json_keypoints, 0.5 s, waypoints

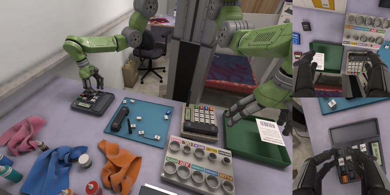R 479 -287 62, -4 26 -97, 99 14 0, 24, tips 18 -20 146, 18 20 147, -18 19 146, -18 -21 147. L 392 429 217, 0 0 -100, 42 -91 0, 126, tips 18 74 147, 18 -74 147, -18 -74 147, -18 74 147. Base. Camera 805 339 579, -57 -47 -68, -61 79 -3
{"right": {"points": [483.8, -317.3, 178.4, 457.4, -289.9, 62.5, 500.5, -283.6, 62.4], "thumb": [18.3, -20.0, 146.4], "index": [18.4, 19.6, 146.8], "middle": [-18.4, 19.3, 146.3], "ring": [-18.4, -20.6, 146.6]}, "left": {"points": [391.9, 429.2, 337.0, 423.2, 363.2, 217.0, 361.6, 495.6, 217.0], "thumb": [18.4, 74.0, 146.6], "index": [18.4, -74.1, 146.5], "middle": [-18.4, -74.1, 146.5], "ring": [-18.4, 74.1, 146.5]}, "base": [0.0, 0.0, 0.000]}

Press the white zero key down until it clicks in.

{"right": {"points": [484.6, -316.5, 181.7, 463.3, -287.6, 64.8, 509.4, -281.7, 67.1], "thumb": [18.2, -21.8, 146.3], "index": [18.4, 21.3, 146.9], "middle": [-18.4, 21.8, 146.4], "ring": [-18.4, -21.6, 146.7]}, "left": {"points": [392.0, 429.2, 337.0, 423.3, 363.1, 217.1, 361.7, 495.5, 217.0]}, "base": [0.0, 0.1, 0.000]}
